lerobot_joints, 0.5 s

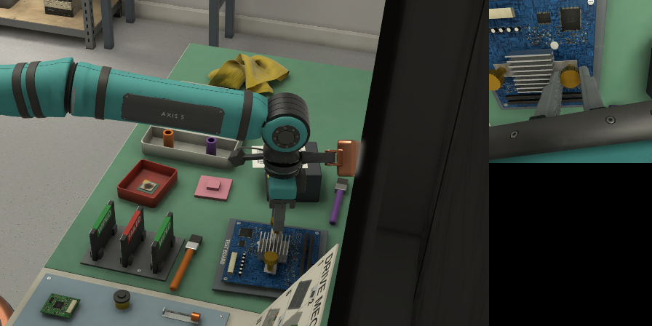R joints -16 21 77 0 81 -2, 840 222 62, 0 0 -100, -32 95 0, 23. Camera 1078 -896 1056, -21 77 -60, 96 29 3
{"j1.pos": -15.9, "j2.pos": 21.1, "j3.pos": 77.1, "j4.pos": -0.2, "j5.pos": 81.5, "j6.pos": -2.5, "grip.pos": 21}

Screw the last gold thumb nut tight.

{"j1.pos": -16.0, "j2.pos": 21.1, "j3.pos": 77.1, "j4.pos": -0.2, "j5.pos": 81.8, "j6.pos": 71.1, "grip.pos": 0}
